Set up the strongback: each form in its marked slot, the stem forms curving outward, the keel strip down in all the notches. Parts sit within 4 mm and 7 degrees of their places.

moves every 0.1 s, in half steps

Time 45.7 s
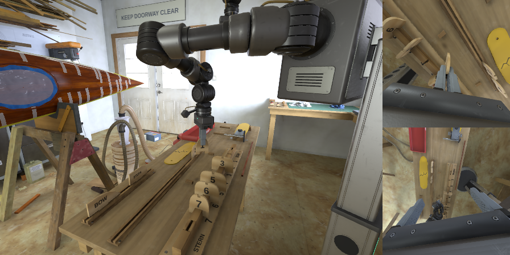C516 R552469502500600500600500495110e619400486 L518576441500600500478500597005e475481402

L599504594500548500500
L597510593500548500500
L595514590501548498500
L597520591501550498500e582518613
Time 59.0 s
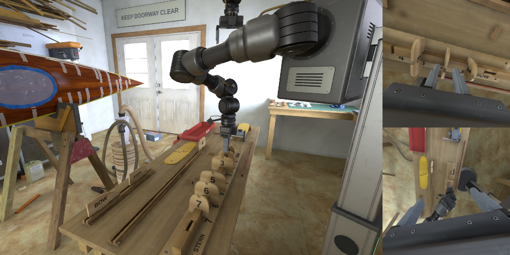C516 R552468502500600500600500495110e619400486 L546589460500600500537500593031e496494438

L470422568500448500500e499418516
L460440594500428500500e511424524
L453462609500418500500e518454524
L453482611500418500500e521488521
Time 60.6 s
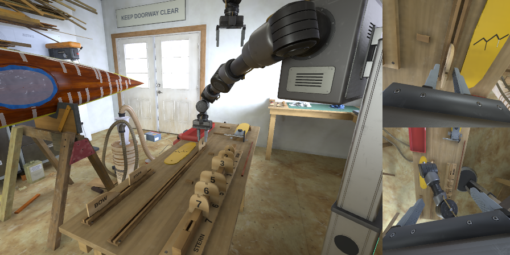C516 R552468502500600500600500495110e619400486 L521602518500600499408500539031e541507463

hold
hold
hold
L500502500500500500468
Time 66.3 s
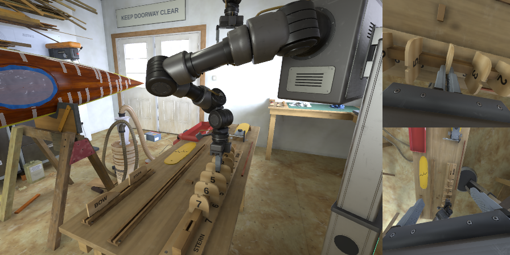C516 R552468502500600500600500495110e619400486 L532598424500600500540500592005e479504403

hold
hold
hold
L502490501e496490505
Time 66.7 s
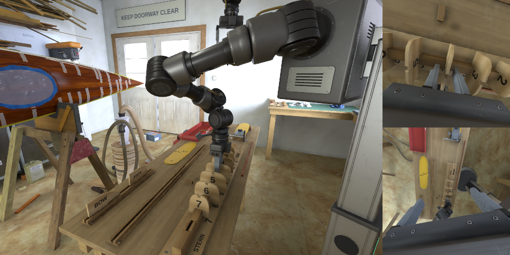C516 R552468502500600500600500495110e619400486 L532598424500600500540500592031e479504403

L502472501e494474513
L489452501500508500500
L466436500500518500500
L434434503500534500500
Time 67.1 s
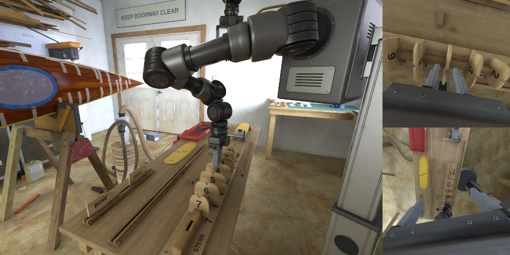C516 R552468502500600500600500495110e619400486 L529589424500600500545500589031e477496403

L403446503500552500500
L381464505500562500500
L371478504500568500500
L370490506500570500500e492466424
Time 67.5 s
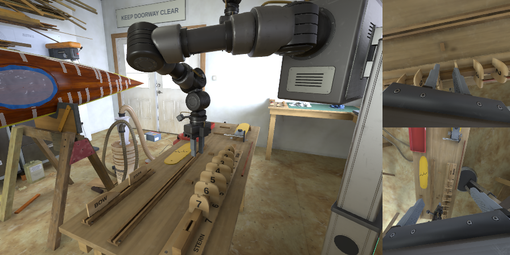C516 R552468502500600500600500495110e619400486 L506581425500600500577500564031e472485383

L368496507500570500500e496470444
L370502508500570500500
L372510506500570500500
L370518508500570500500
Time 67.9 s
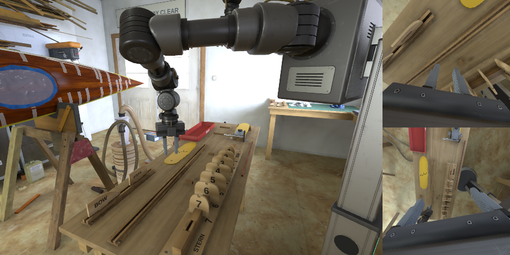C516 R552468502500600500600500495110e619400486 L479581426501600500598499520031e471480375

L372526506501570503500
L377540506501568503500
L383554505499564502500
L410570506499550502500
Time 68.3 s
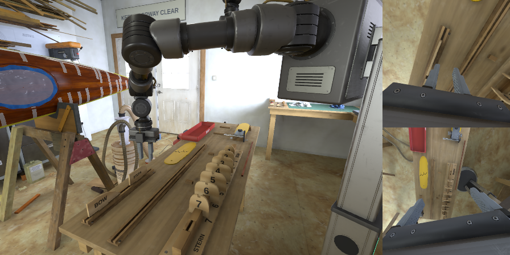C516 R552468502500600500600500495110e619400486 L453589427501600500596499473031e472483381

L450584505499530502500
L480582502499514502500
L497566501
L503540499
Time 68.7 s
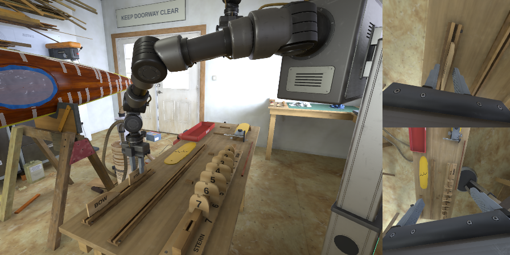C516 R551468502500600500600500495110e619400486 L446604428500600500592499460031e474494390

L503518499
L502504501
hold
hold
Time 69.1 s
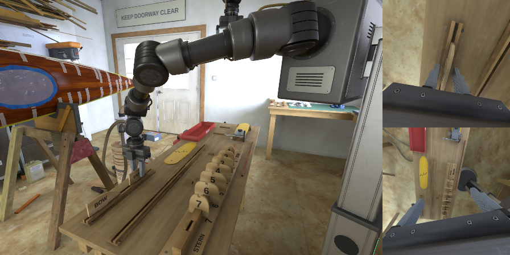C516 R552468502500600500600500495110e619400486 L446607428500600500592500460031e474496391

L500500500500500500468
hold
hold
hold
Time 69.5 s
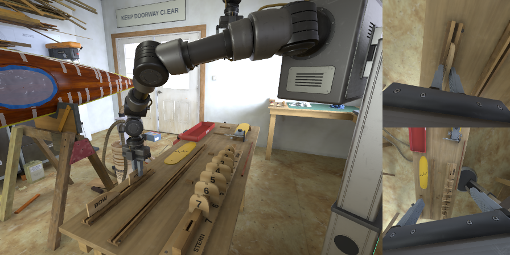C516 R552468502500600500600500495110e619400486 L446607428500600500592500460015e474496391

hold
hold
L502496501
L502482501
L501462498502498501500
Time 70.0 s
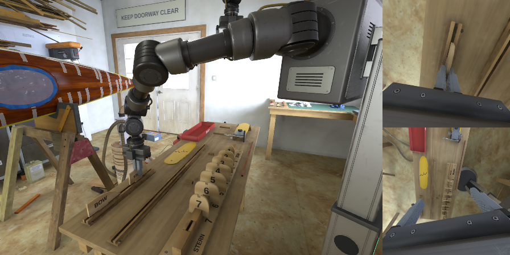C516 R552468502500600500600500495110e619400486 L446606428500600500592500460005e474495390

L506440494500492500500
L514422483500480500500e487442454
L530418465500456500500
L543424444501434498500
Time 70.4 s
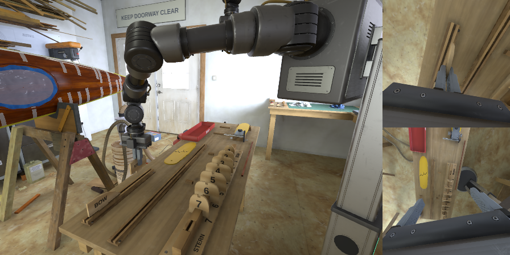C516 R551468502500600500600500495110e619400486 L449591425499600500597501475005e472484380

L550438434501422498500
L550454434499420497500
L549466436498420499500
L549472436498418499500
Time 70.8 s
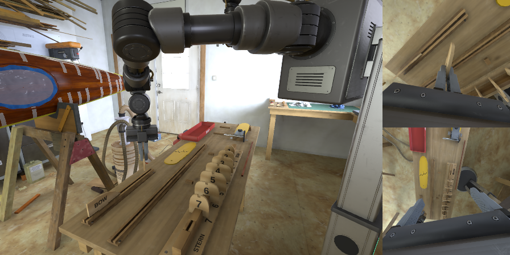C516 R552468501500600500600500495110e619400486 L459581411500600500595500531005e473480360

L551476436500418500500
L551480436501418498500
L550486434501420498500
L550488434500420500500
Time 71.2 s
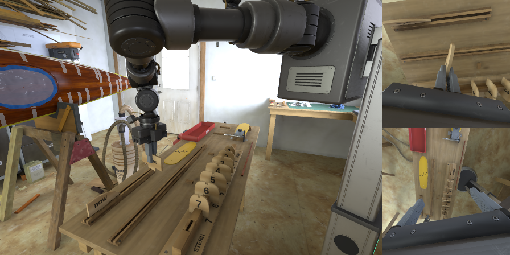C516 R552468502500600500600500495110e619400486 L469576398500600500562500578005e477479344

L550492434500418500500
L551494436500418500500
L551498436499420497500
L551500436499418497500
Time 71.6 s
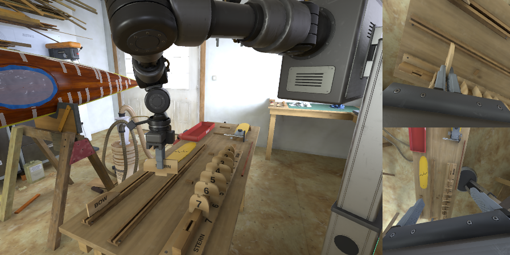C516 R552468502500600500600500495110e619400486 L480575384500600500509500600005e484479330

L549504436500420500500
L549508436500420500500e546498439
L549514436500420500500e546500441
L551520436500418500500e548502441
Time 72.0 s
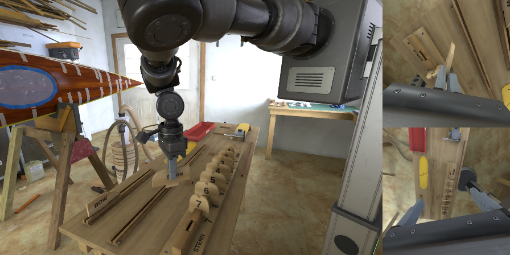C516 R552468502500600500600500495110e619400486 L490577370500600500453500588005e493479317

L551528436500420500500e548500448
L549540438501424498500
L541556448501434498500
L531566460500450500500e494492505
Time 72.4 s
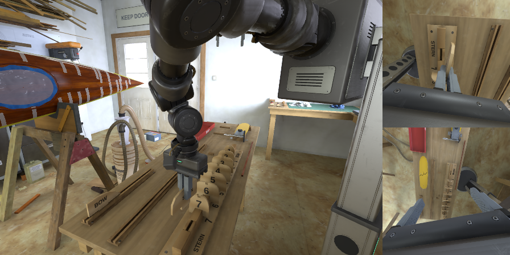C516 R552468502500600500600500495110e619400486 L500585358500600500414500551005e501479308

L515558478500472500500e477494526
L505542491e473498527
L500522500500498500500
L502508501
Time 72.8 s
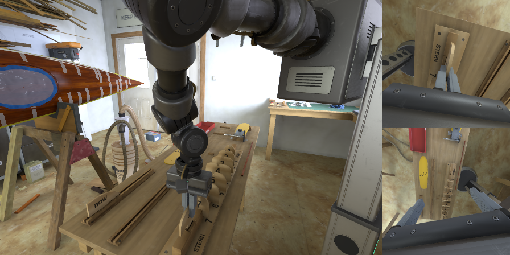C516 R551469502500600500600500495110e619400486 L502595355500600500408500540005e496478313

hold
hold
hold
hold
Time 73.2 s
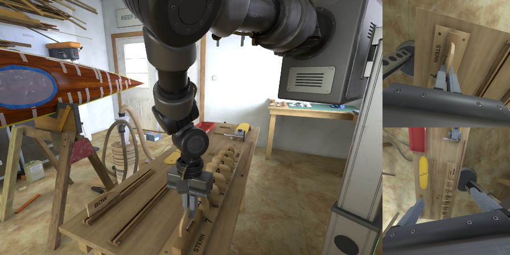C516 R552468502500600500600500495110e619400486 L502595355500600500408500540005e496478313

hold
L499498504
hold
hold
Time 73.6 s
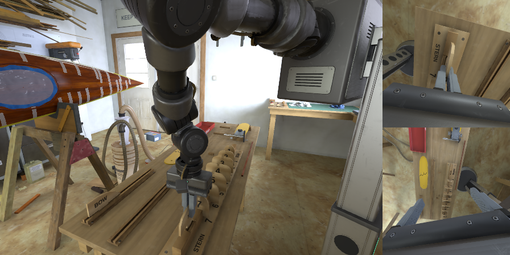C516 R551468502500600500600500495110e619400486 L502595355500600500408500540005e496478313

hold
hold
hold
L501502498
hold
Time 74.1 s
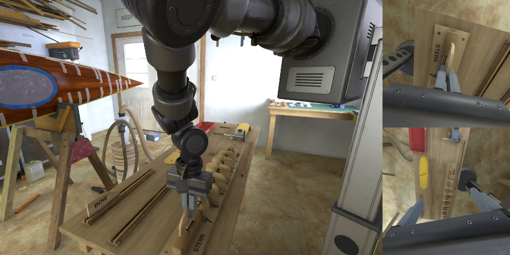C516 R552468502500600500600500495110e619400486 L502595355500600500408500540005e496478313

L501506496
L501508498
L502510501
L502510501
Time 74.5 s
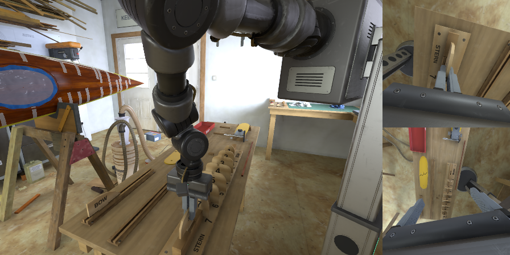C516 R552468502500600500600500495110e619400486 L502597355500600500408500540005e495479314

L500512500e486502512
L500512500e487500515
hold
L500502500
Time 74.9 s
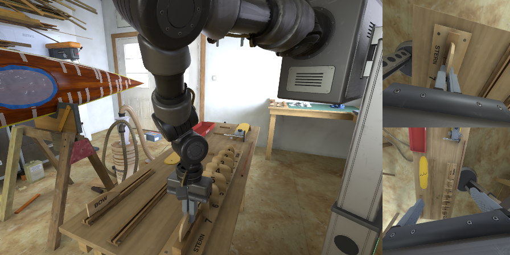C516 R551468502500600500600500495110e619400486 L502599355500600500408500540005e493479317

hold
hold
L500500500500500500527
hold
hold
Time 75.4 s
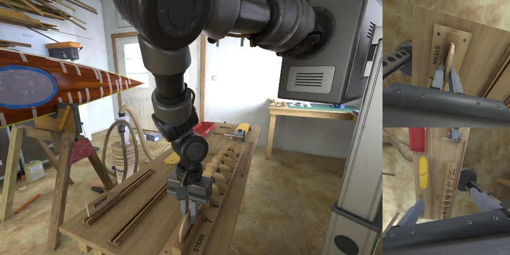C516 R552468502500600500600500495110e619400486 L502599355500600500408500540020e493479317

hold
hold
hold
L502490501
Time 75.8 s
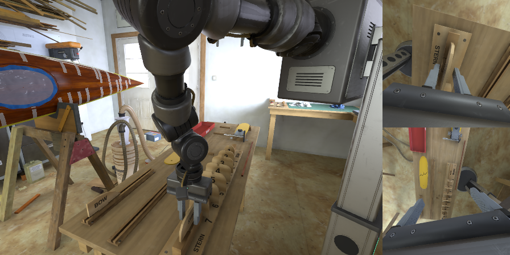C516 R552468502500600500600500495110e619400486 L502599355500600500408500540032e493479317

L502474501
L493450502
L481428507
L457420518
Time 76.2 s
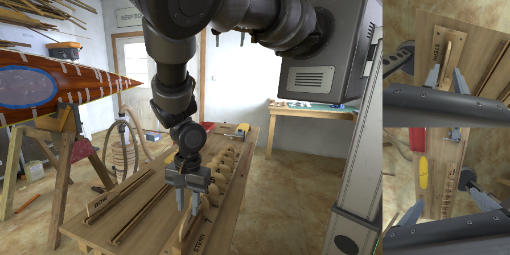C516 R551468502500600500600500495110e619400486 L500590355500600500408500540032e497475311

L423428531
L397446541
L383468545
L378486550
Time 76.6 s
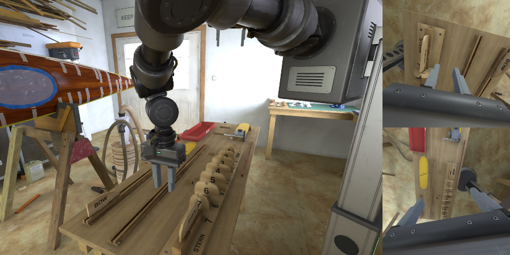C516 R552468502500600500600500495110e619400486 L481578363500600501408500540032e495474314

L378498550
L378506550
L383516547
L383526547
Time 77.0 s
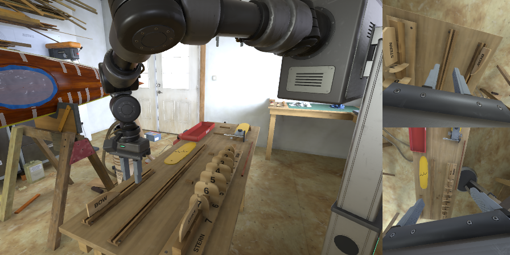C516 R552468502500600500600500495110e619400486 L456579373501600501408501540032e485480328

L383536547
L388548545
L395564541e462546622
L422578530
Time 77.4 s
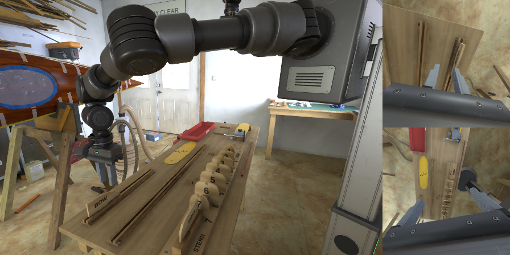C516 R551468502500600500600500495110e619400486 L434589382502600501408501540032e476489351

L452586519499500504500
L482582505
L497564497
L501540496
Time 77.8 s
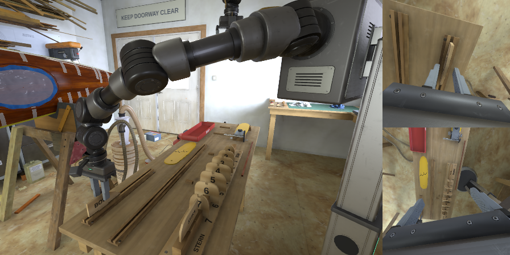C516 R551468502500600500600500495110e619400486 L427604385501600500408501540032e475500366

L501518498
hold
L500500500
hold
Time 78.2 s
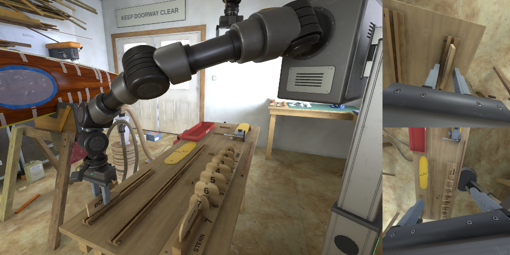C516 R552468502500600500600500495110e619400486 L427607384500600500408500540032e475502366

hold
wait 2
L501500498
hold
hold
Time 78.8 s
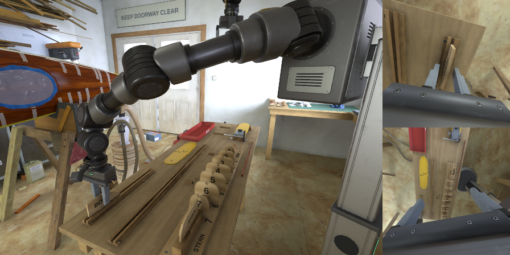C516 R552468502500600500600500495110e619400486 L427607384500600500408500540032e476502366

hold
L502498501500500500468
hold
hold
hold
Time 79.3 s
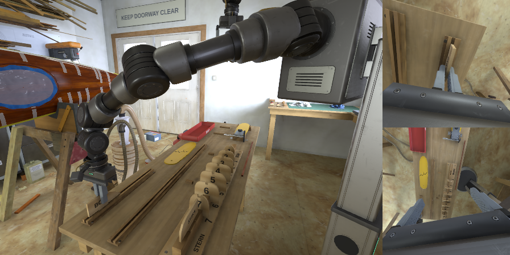C516 R552468502500600500600500495110e619400486 L427607384500600500408500540005e475502366

hold
hold
L500490500
L500474500
L507454504
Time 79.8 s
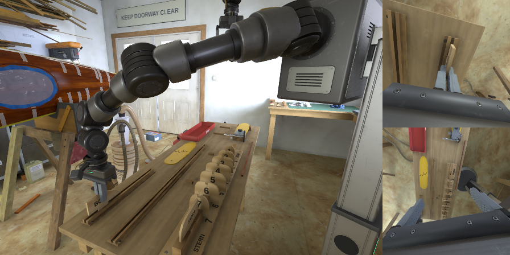C516 R551468502500600500600500495110e619400486 L427604384500600500408500540005e475500365

L521438515
L542430532
L567432552
L584438568
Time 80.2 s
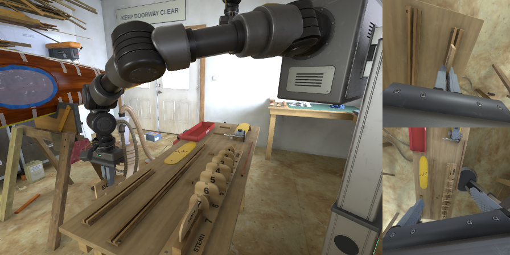C516 R551468502500600500600500495110e619400486 L435591390499600500408499540005e475491355

L592446575e500472485
L595452578
L596458580
L596462580
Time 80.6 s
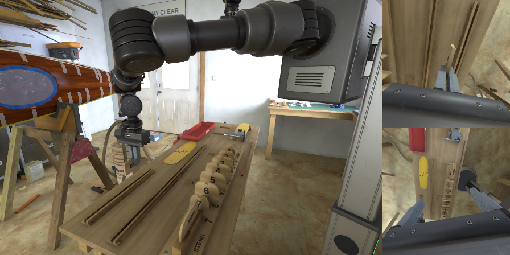C516 R552468502500600500600500495110e619400486 L454581406499600500408499540005e475487354

L596466580
L598468581e486484565
L602470582e484462579
L600472582e487458590
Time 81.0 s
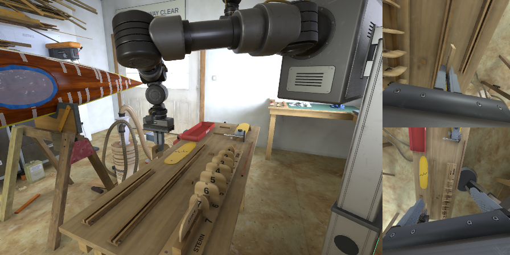C516 R551468502500600500600500495110e619400486 L472574420499600500408499540005e472483366

L599476579e493464605
L598478581e498460613
L598480581e507466619
Re501498504 L599482579e517480620
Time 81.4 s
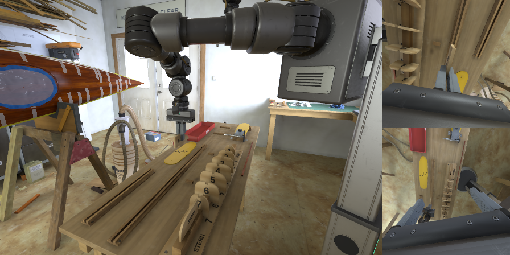C516 R552468502500600500600500495110e619400486 L495569439500600500408500540005e472476389

L602486582e527474628
L602490582e539474631
L600490582
L602496582
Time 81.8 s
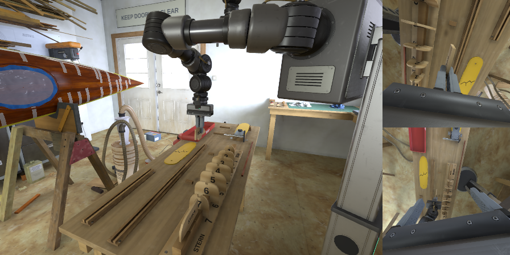C516 R552469502500600500600500495110e619400486 L516567456500600500408500540005e479471415

L600500582
L600506582
L599512579e577510603
L598522581
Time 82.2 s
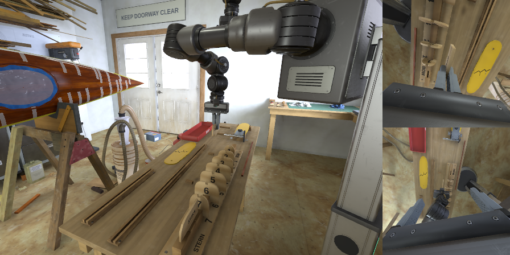C516 R551468502500600500600500495110e619400486 L537568472500600500408500540005e494474438

L595532578
L593548573
L584564568
L564578551
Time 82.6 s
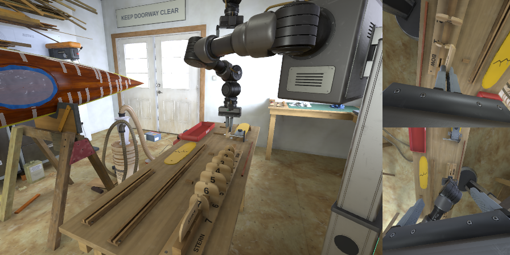C516 R552468502500600500600500495110e619400486 L556577488500600499408500540005e512483455

L540584533
L520576517
L505560506
L497536501
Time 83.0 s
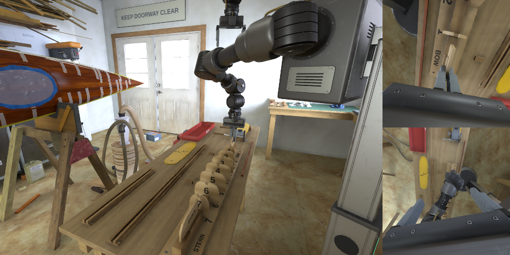C516 R552468502500600500600500495110e619400486 L562593492500600500408500540005e521494458

L496516499
hold
hold
hold
L500500500
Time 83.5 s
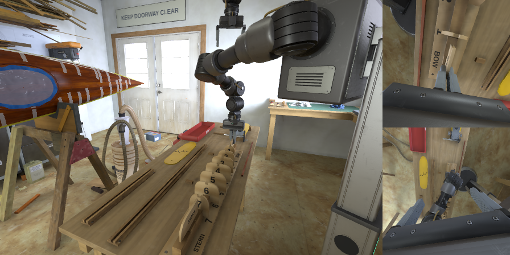C516 R552468502500600500600500495110e619400486 L561595492500600500408500540005e521496458

L500502500
L500506500
L500508500
L500510500
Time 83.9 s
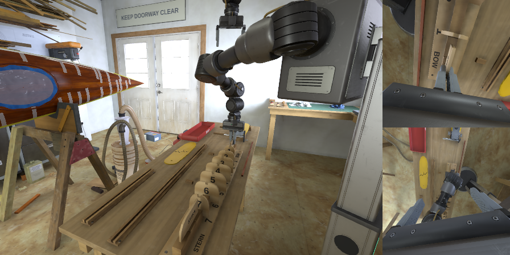C516 R552468502500600500600500495110e619400486 L561596492500600500408500540005e521497458

L500510500
L500512500
L500512500
hold
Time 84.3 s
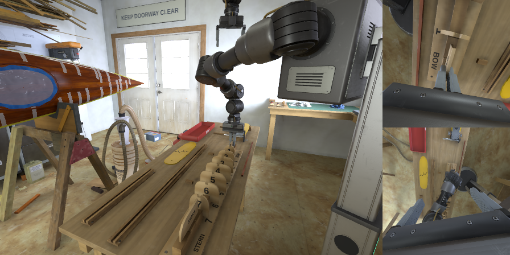C516 R552468502500600500600500495110e619400486 L561598493500600500408500540005e522498458

L501504498
hold
hold
L500502500500500500520
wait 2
